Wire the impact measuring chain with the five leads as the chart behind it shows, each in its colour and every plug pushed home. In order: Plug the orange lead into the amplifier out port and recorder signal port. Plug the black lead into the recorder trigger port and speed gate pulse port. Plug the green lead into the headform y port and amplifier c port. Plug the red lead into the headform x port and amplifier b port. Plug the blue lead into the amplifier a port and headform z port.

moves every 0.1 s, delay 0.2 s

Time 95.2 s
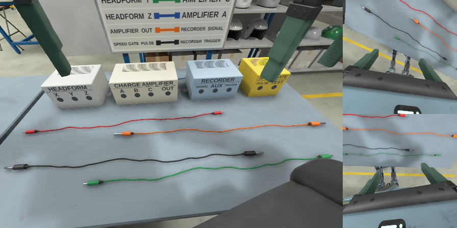C547 R550529298501600500594500533110e618483262 L453525286500600500594500535110e396497241 E480547

hold
R500497500 L500497500e499505506
R500489499e500489497 L500489499e499511515
R500481499e499481496 L500481499501500500500e501509519
R500477499e499477496 L500476500e503498513
R500476500e499477496 L500476500e504485504
R500480501e499479497 L500481500e503481499
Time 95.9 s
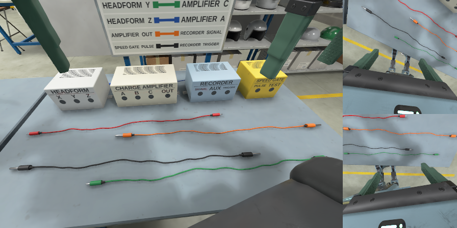C547 R550529299500600500594500533110e617483262 L452524287500600501594499534110e396505247 E480547

R500488501e499483500 L500489501499500500500e501486499
hold
R500501501
hold
hold
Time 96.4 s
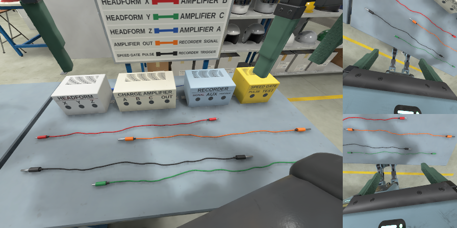C547 R549530302501600500594500534110e616482264 L451526289500600500594500535110e396506250 E480547

hold
B501500497
B504499485
B510497468
R500500501 B515494452
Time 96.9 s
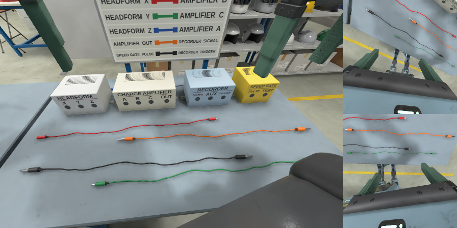C547 R549530302501600500594500533110e616482264 L452525289500600500594500535110e396506249 E480547

B518493442
B519493440
B517494445
B513495456
B508497473
